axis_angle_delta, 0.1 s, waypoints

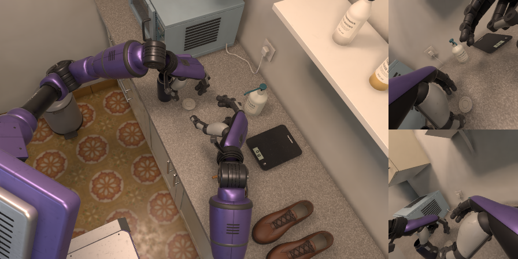R 806 282 237, -19 86 -47, 98 22 0, 110, tips 26 14 218, 42 149 220, 11 150 219, -17 70 115, -37 68 104. L 817 475 88, -1 0 -100, -100 0 1, 88, tips 27 -25 217, 42 -139 219, 11 -139 219, -17 -71 115, -37 -69 104. Camera 380 -247 1344, 27 38 -88, 90 -43 8

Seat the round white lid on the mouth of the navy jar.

right position: 0.0 0.0 0.0; rotation: -0.08 0.25 0.96 0.1; gripper: 11.0; thumb: 0.0 0.0 0.0; index: 0.0 0.0 0.0; middle: 0.0 0.0 0.0; ring: 0.0 0.0 0.1; little: 0.0 0.0 0.0
left position: 1.1 -0.9 -3.2; rotation: 0.09 -1.00 0.02 1.1; gripper: 8.8; thumb: 0.0 0.0 0.0; index: 0.0 0.0 0.0; middle: 0.0 0.0 0.0; ring: 0.0 0.0 0.0; little: 0.0 0.0 0.0
